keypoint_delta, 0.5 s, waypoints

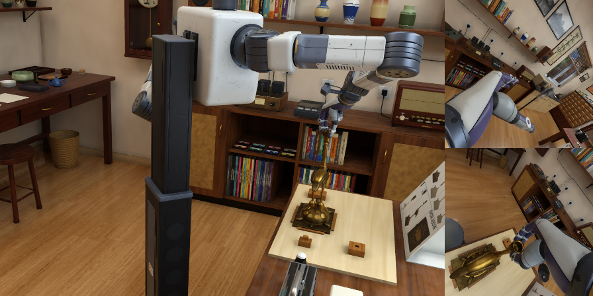R 392 450 1476, 0 100 0, -31 0 95, 23, tips 18 28 124, 24 66 125, 6 66 125, -10 43 56, -22 42 51. L -10 249 1954, 97 14 -19, -20 4 -98, 96, tips 15 12 123, 21 -106 124, 4 -106 125, -13 -107 122, -28 -104 102. Base. Camera 782, 2 34 94, 100 -6 0

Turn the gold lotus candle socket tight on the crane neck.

R499500500491501513511501487t500523493i498488497m500489495r500500500l501499501 L499500500
